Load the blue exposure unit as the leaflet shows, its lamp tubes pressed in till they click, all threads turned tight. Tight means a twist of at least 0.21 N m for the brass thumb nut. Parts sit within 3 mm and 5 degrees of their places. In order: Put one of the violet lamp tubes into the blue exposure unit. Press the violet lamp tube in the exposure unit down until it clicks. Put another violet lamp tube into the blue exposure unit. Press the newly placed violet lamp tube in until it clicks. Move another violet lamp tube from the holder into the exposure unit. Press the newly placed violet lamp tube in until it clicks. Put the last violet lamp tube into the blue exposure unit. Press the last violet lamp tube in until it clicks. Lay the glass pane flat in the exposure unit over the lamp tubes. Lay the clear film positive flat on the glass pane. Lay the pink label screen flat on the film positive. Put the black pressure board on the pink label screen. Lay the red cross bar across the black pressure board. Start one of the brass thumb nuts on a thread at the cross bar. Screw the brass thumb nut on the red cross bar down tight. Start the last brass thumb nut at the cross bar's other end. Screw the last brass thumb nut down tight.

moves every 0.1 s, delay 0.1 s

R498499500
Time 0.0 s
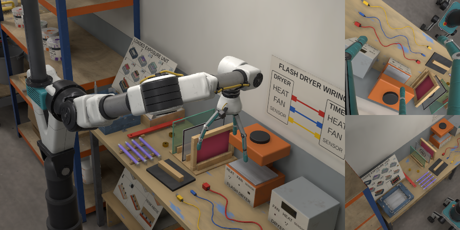C530 R554744615500600500441500581175t500404700i583548700m417548700e497657547

B500503504
B501512514
B503525528
B504539542
B504550555
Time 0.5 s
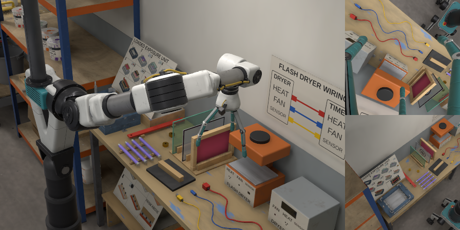C530 R553745627499600501437499577175t500404700i583548700m417548700e498657555

B504558565
R494495505 B504564572
B504567576
B504567577
B504565575
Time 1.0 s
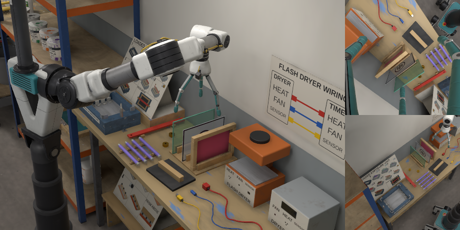C530 R529744693500600499420500559175t500404700i583548700m417548700e497655606

B504561571
B504554563
B503545553
B503535540
B502522526
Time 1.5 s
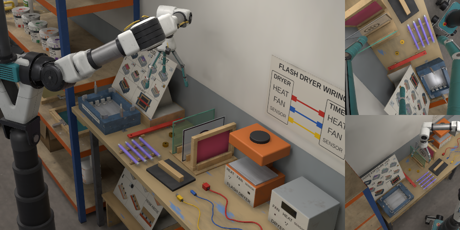C530 R498744744500600499408500540175t500404700i583548700m417548700e485657653

B501510511
hold
hold
hold
hold
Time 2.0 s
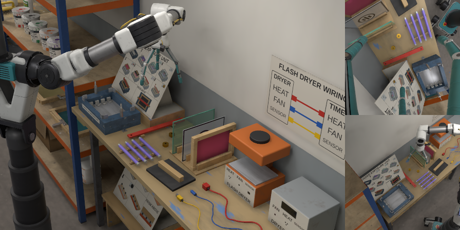C530 R494744749500600500407500537175t500404700i583548700m417548700e481658661

hold
hold
hold
hold
hold
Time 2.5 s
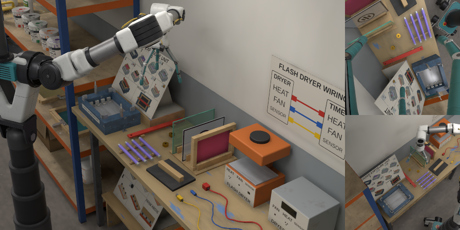C530 R493744750500600500407500537175t500404700i583548700m417548700e481657662

hold
hold
R499499498
R500498495
R503498492
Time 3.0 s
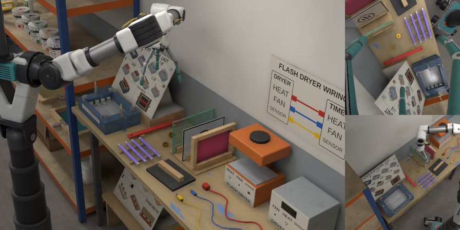C530 R493744750500600500407500537175t500404700i583548700m417548700e481657662

R505498488
R507499485500500499500e500505486
R508500482500499499500e500505483
R509501479e499506480
R510501476e500509477
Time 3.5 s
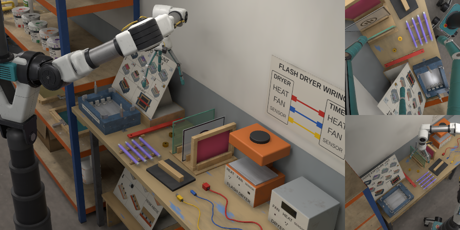C530 R496744745500600500407500537175t500404700i583548700m417548700e481658658

R510503474500499500500e500512475
R510504472500498500500e501515473
R508507471501497500500e501518473
R507509471500496500500
R505512471500496501500
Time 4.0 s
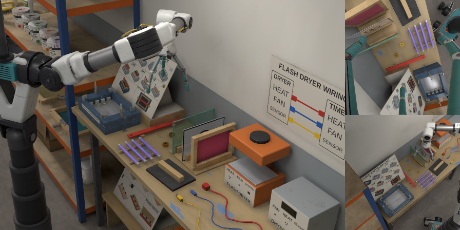C530 R501746734500600501406500534175t500404700i583548700m417548700e481662648

R503514472500495502500e501524474
R500517475501494502500e502529474
R497519478501492503500e503532476
R495521481501491503500e504534480
R492523485500490503500e504534482
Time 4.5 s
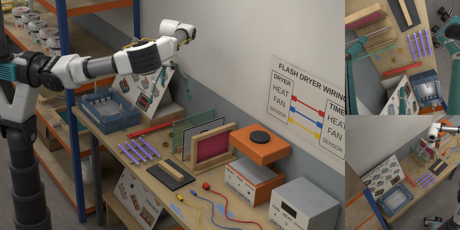C530 R502753724497600503404497527175t500404700i583548700m417548700e481671637

R489524489500489503500e505535487
R487524493501488503500e505535490
R485523498501486503500e506535494
R483522501501485502500e506534497
R482521505501484501500e507533502
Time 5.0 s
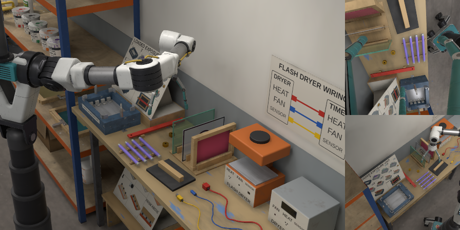C530 R498763721492600503401492511175t500404700i583548700m417548700e482684632

R480519508501483501500e507531505
R480517511501483501500e507527507
R481515513501483500500e507523509
R481513514501483499500e507520511
R482510515501483498500e508518514
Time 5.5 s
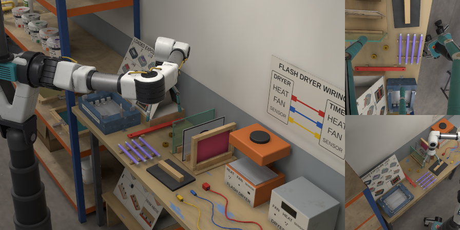C530 R491771724491600503401491488175t500404700i583548700m417548700e485696634

R482508515501483498500e507515514
R484506516500483498500e507512515
R485504515500484497500e507509515
R487503514500485497500e505506514
R488501513500486497500e504505512
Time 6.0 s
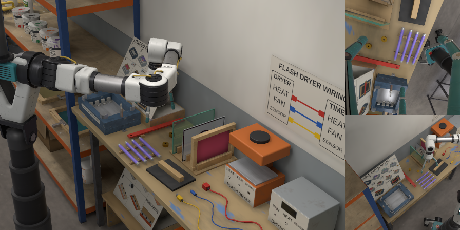C530 R485774730493600501406494466175t500404700i583548700m417548700e488703640

R490500511500488496500
R491499510500489496500
R492498509500490497500
R493497507500491497500
R494497506500493498500
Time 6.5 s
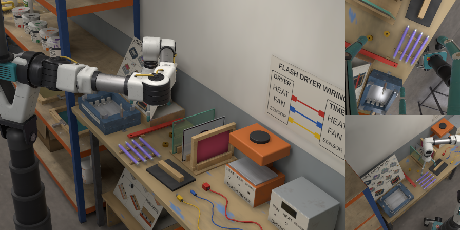C530 R482774735497600500413498451175t500404700i583548700m417548700e490704646

R496498504500495498500
R497498503500496498500
hold
hold
hold
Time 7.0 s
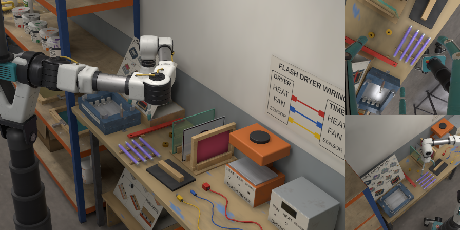C530 R481774736500600500416500445175t500404700i583548700m417548700e491705648

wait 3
R497498499
R496498499
hold
R497498499
hold
hold
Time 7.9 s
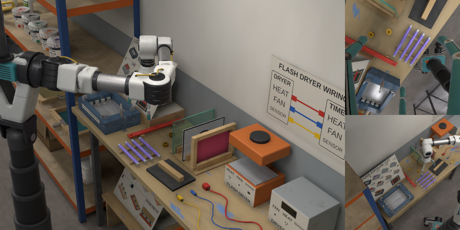C530 R481774736500600500416500445175t500404700i583548700m417548700e491705648

R498505499t500505500i495497500m505497500
R498511500t500511500i491495500m509495500
R498519499t500512500i490494500m510494500
R498523500t500511500i491495500m510495500
R499527499t500511500i490495500m510495500
R499530499t500511500i491495500m509495500
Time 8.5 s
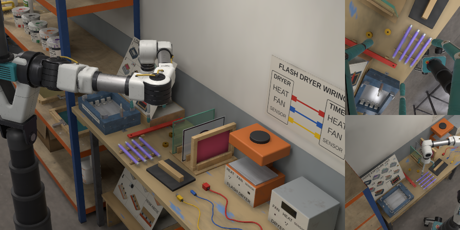C530 R481780736500600500416500445148t500420700i570540700m430540700e491706648

R498533499t500511500i491494500m509494500
R498534499t500511500i491494500m509494500
R498535500t500511500i490494500m509494500
R498535500t500511500i490495500m510495500
R499535500t500511500i490495500m510495500
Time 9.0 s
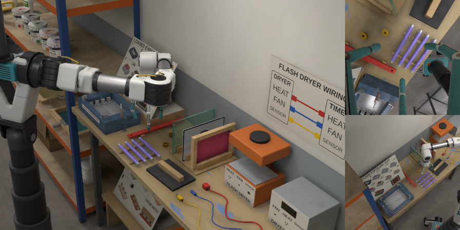C530 R481793736500600500416500445112t500438700i555531700m445531700e491707649

R499534499t500511500i490494500m510494500
R499533499t500511500i490494500m510494500
R498531499500500500500t500512500i490494500m510494500
R498528500t500512500i490494500m510494500
R498525499t500512500i490494500m510494500
